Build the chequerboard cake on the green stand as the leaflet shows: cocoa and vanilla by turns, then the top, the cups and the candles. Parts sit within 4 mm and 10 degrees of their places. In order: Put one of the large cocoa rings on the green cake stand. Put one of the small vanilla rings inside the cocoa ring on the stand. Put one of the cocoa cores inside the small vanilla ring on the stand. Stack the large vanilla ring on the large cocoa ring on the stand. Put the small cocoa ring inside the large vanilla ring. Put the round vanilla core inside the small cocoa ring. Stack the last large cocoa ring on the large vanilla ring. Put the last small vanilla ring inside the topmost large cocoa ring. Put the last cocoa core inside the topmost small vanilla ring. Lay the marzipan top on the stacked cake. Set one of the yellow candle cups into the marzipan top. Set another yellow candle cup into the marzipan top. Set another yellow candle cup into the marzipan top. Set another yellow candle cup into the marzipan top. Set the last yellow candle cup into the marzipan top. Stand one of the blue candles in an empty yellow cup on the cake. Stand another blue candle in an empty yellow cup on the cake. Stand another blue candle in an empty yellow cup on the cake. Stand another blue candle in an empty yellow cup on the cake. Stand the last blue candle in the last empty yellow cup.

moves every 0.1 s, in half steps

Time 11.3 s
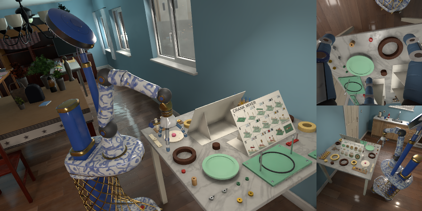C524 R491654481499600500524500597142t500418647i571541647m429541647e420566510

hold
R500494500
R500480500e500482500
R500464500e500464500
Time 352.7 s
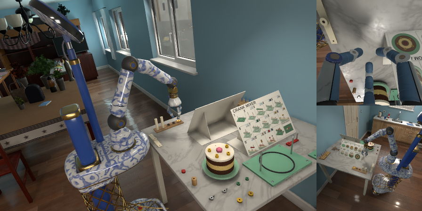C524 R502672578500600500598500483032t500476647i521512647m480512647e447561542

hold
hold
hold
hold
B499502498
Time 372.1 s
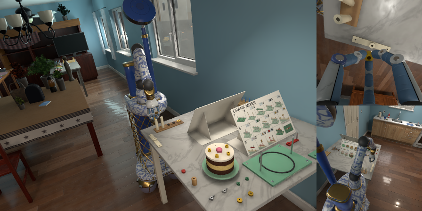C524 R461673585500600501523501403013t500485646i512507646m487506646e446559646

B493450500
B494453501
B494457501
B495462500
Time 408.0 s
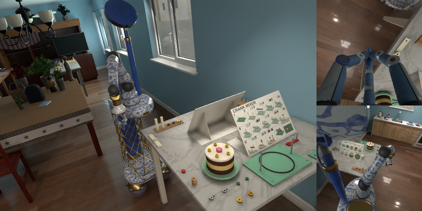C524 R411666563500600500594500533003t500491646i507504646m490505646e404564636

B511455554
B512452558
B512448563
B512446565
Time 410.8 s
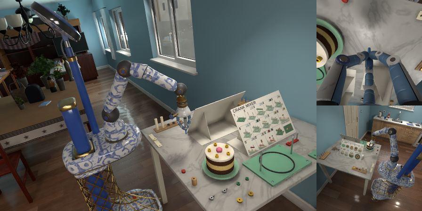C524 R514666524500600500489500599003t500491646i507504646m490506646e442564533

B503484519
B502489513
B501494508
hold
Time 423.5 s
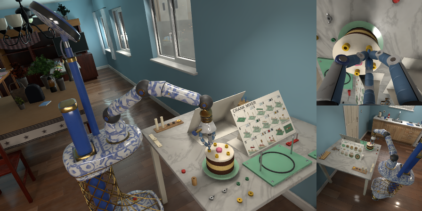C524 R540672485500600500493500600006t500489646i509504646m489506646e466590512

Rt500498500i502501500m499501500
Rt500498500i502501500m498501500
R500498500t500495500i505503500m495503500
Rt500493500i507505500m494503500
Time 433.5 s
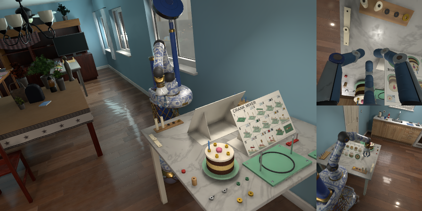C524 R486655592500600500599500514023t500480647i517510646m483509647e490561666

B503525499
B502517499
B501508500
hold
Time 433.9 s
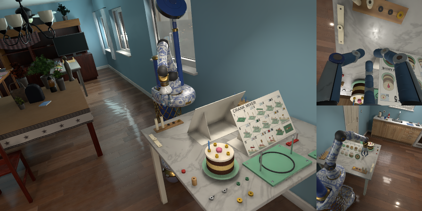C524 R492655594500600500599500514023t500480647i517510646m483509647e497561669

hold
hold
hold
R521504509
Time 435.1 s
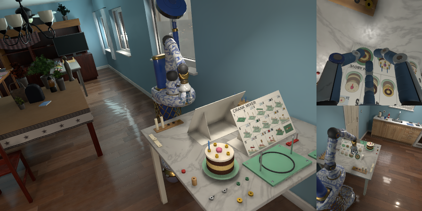C524 R530662612499600500598501520023t500480647i517510646m483509647e508556678

R601518545
R601518545500496498500
R603518547500494498500
R599518545502494498500
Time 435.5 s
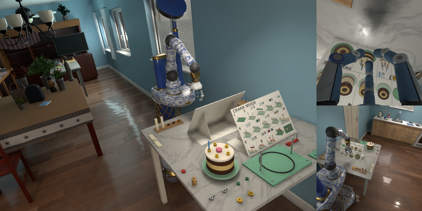C524 R551667623499600500597501524023t500480647i517510646m483509647e514556679

R601518545502496498500
R601518545500496500500
R601518547500494500500
R601518547500494498500
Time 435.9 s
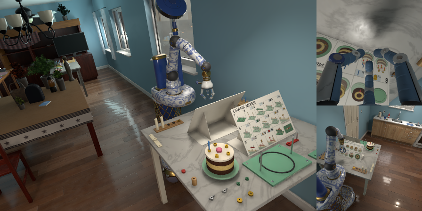C524 R573671633499600500596501527023t500480647i517510646m483509647e522559675

R601516545500496498500
R601518545500496498500
R601518545500494498500
R599518545500494498500
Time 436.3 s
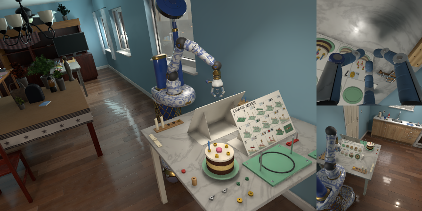C524 R595674643499600500595501531023t500480647i517510646m483509647e534563672

R599518547502496498500
R599518545500496498500
R599518545500496498500
R599518545500494498500
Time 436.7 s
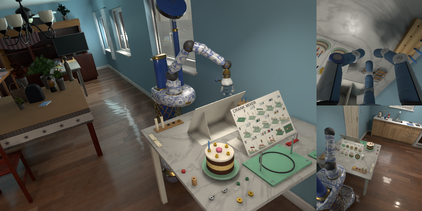C524 R617679654499600500594501534023t500480647i517510646m483509647e548571670

R601518545500494498500
R601518545500496498500
R599518545500496498500
R599520545500494498500
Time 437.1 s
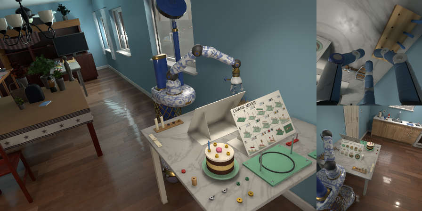C524 R638683664499600500593501537023t500480647i517510646m483509647e564583672

R598522543500494498500
R592526541
R582530538498496496500
R559530525
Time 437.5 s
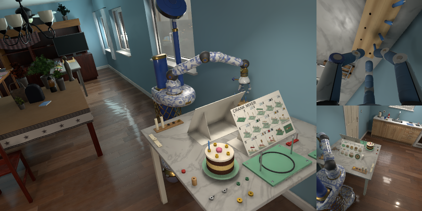C524 R657689674499600500592501540023t500480647i517510646m483509647e579600678

R537528514500496498500
R518518505
hold
hold
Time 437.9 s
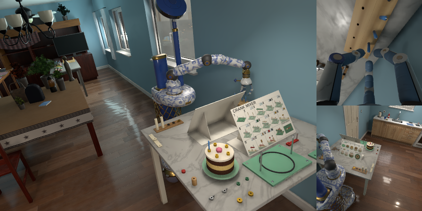C524 R661692675499600500591501542023t500480647i517510646m483509647e583607681

hold
hold
R498516498
R498534498
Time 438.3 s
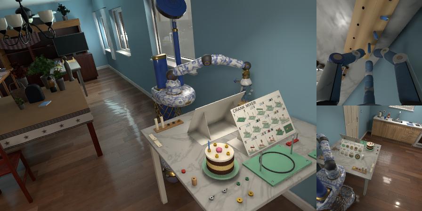C524 R660695675500600500591500542023t500480647i517510646m483509647e583607680

R500548498
R500550500
R500536500
R500516500
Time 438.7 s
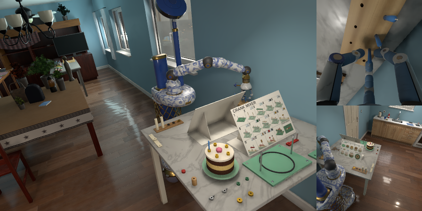C524 R660703675499600500591501542023t500480647i517510646m483509647e584612680

hold
hold
hold
Rt500505500i496498500m505497500
hold
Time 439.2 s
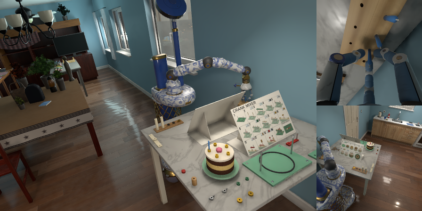C524 R660704675500600500591500542019t500483647i515509647m485508647e584612680

Rt500506500i496498500m505497500
Rt500506500i496497500m505497500
Rt500505500i496497500m505497500
Rt500506500i496497500m505497500
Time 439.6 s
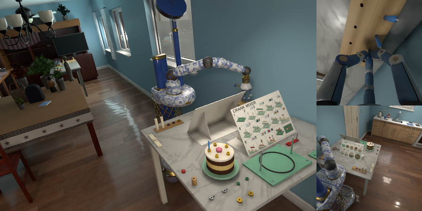C524 R660703675500600500591500542007t500489647i511506647m491505647e584612680

Rt500506500i495498500m505497500
Rt500502499i497499499m503498498
Rt500504497i493496496m508496495
Rt500507495i489493493m512493492
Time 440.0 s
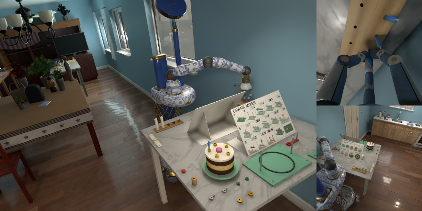C524 R660703675500600500591500542004t500491647i510505647m492504647e584612680

R500490500t500509494i489493492m512493492
R500470500t500508495i489494493
R486452493500502500500m511494493
R463440482500504500500t500508496
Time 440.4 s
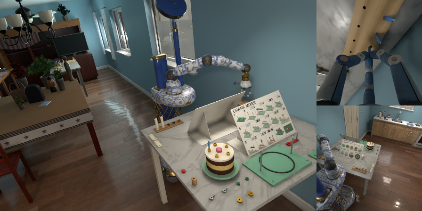C524 R658696673500600500591500540003t500491646i510505646m492504646e583608679

R440442471500504500500m511495494
R420452460500504500500
R407464455500504502500
R401474451500504502500
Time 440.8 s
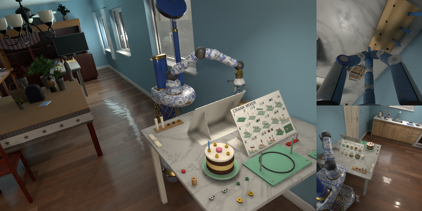C524 R641687665501600499593500538003t500491646i510505646m492504647e570589674

R401482451502504502500
R399484449502504502500e430448474
R399484449500506502500e431454478
R399484451
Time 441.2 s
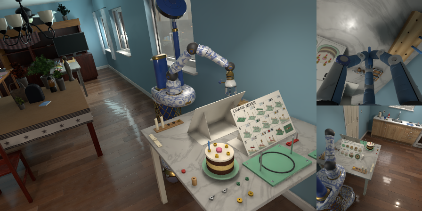C524 R619683653501600499594499534003t500491646i510505646m492504647e554576669

R399486451500504502500
R399486451500504502500
R399484451502506502500
R399484453
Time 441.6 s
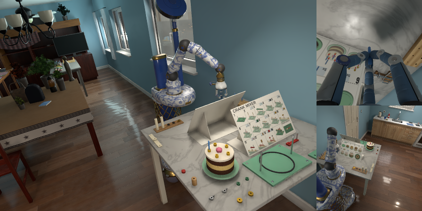C524 R598680642501600500595499531003t500491646i510505646m492504647e539568668

R401486453500504502500
R399486453500504502500
R397486453500506502500
R399486453500506502500
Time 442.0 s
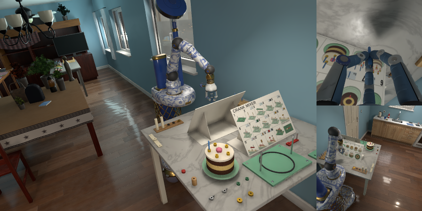C524 R576677632501600500596499527003t500491646i510505646m492504647e526563669

R401484453500504502500
R399484453500504502500
R399484453500504502500
R399486453500504502500
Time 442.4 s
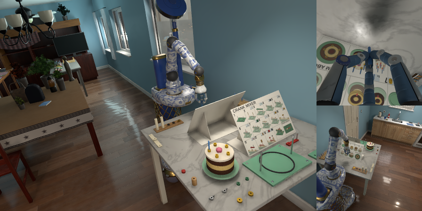C524 R554673621501600500597499525003t500491646i510505646m492504647e516560671

R399486453500506502500
R399484453
R399484453498504500500
R399486453498506500500
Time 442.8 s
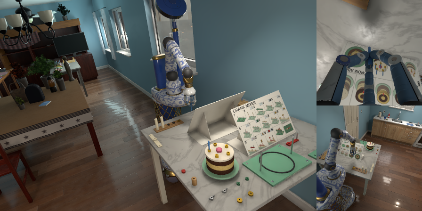C524 R532670611501600500598499521003t500491646i510505646m492504647e509559672

R401486453500506502500
R399486451500504502500
R401486453500504502500
R408486457500504502500
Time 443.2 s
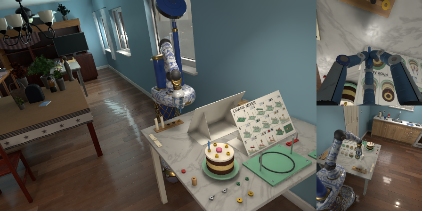C524 R511667600501600501598499518003t500491646i510505646m492504647e502561668

R424488464498504500500
R442492473
R465494484
R486498493500502502500
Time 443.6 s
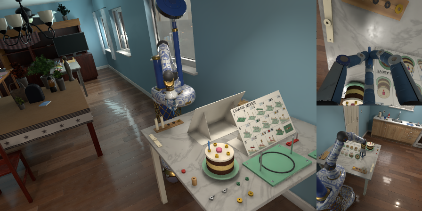C524 R500666595501600500599499516003t500491646i510505646m492504647e497563666

hold
hold
hold
hold
Ri488495493 B499496501
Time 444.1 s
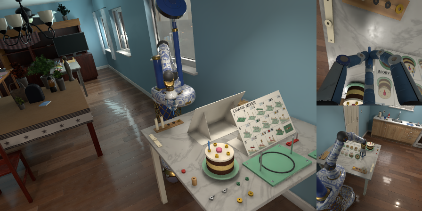C524 R500666594500600500599500515003t500491646i510505646m492504647e497563665

B498491502
R498500500 B498486503
B497481504
B496477505
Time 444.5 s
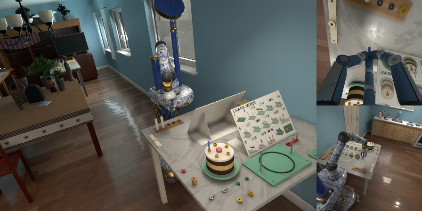C524 R496666593500600500599500516003t500491646i509505646m492504647e492563664

B495473506
B495469507
B494465508
B493462509
